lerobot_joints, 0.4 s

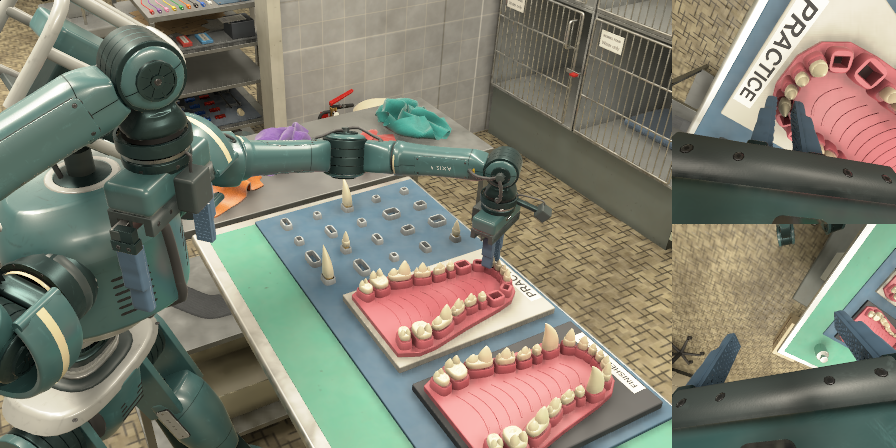R joints 164 38 -116 96 -33 109 -125, 299 -186 477, 0 0 -100, 0 100 0, 110. L joints 67 50 -56 55 -111 94 -19, 548 480 68, 0 1 -100, -32 -95 -1, 18. Torso joints 394. Base. Camera 654 -656 910, -29 77 -57, 94 35 -1
{"right_j1.pos": 163.5, "right_j2.pos": 38.3, "right_j3.pos": -115.6, "right_j4.pos": 96.4, "right_j5.pos": -32.8, "right_j6.pos": 109.1, "right_j7.pos": -125.1, "right_grip.pos": 100, "left_j1.pos": 67.4, "left_j2.pos": 50.4, "left_j3.pos": -56.1, "left_j4.pos": 55.0, "left_j5.pos": -111.4, "left_j6.pos": 94.4, "left_j7.pos": -19.0, "left_grip.pos": 17, "t1.pos": 393.7, "forward.pos": 0.0, "left.pos": 0.0, "turn_left.pos": 0.0}

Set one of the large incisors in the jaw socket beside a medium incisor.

{"right_j1.pos": 163.6, "right_j2.pos": 38.2, "right_j3.pos": -115.5, "right_j4.pos": 96.4, "right_j5.pos": -32.8, "right_j6.pos": 109.1, "right_j7.pos": -125.1, "right_grip.pos": 100, "left_j1.pos": 70.3, "left_j2.pos": 53.5, "left_j3.pos": -55.7, "left_j4.pos": 57.3, "left_j5.pos": -110.3, "left_j6.pos": 98.4, "left_j7.pos": -22.7, "left_grip.pos": 28, "t1.pos": 393.7, "forward.pos": -0.1, "left.pos": -0.1, "turn_left.pos": 0.0}
